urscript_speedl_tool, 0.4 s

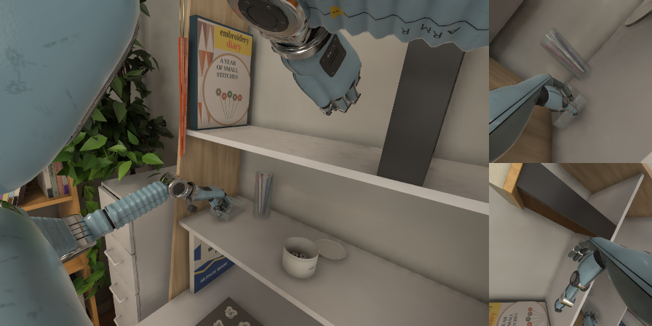R 109 -45 427, -31 -6 95, 85 42 30, 108, tips 16 23 126, 25 155 127, 7 155 127, -11 156 122, -28 156 103. L -69 452 796, 3 98 17, -76 14 -64, 0, tips 20 -84 125, 25 -100 125, 5 -96 122, -11 -109 123, -27 -112 106. Camera 478, 2 29 96, 100 -6 0

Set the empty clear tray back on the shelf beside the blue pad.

speedl(in_tool([0.000, 0.000, 0.000, 0.00, 0.00, 0.00]), a=5) # right
rq_move(0) # right
set_thumb([0.000, 0.000, 0.000]) # right
set_index([0.000, 0.000, 0.000]) # right
set_middle([0.000, 0.000, 0.000]) # right
set_ring([0.000, 0.000, 0.000]) # right
set_little([0.000, 0.000, 0.000]) # right
speedl(in_tool([0.000, 0.000, 0.000, 0.00, 0.00, 0.00]), a=5) # left
rq_move(245) # left
set_thumb([-0.004, 0.052, 0.020]) # left
set_index([0.004, -0.038, 0.007]) # left
set_middle([0.000, -0.030, 0.008]) # left
set_ring([0.000, -0.013, 0.000]) # left
set_little([0.000, -0.013, 0.000]) # left
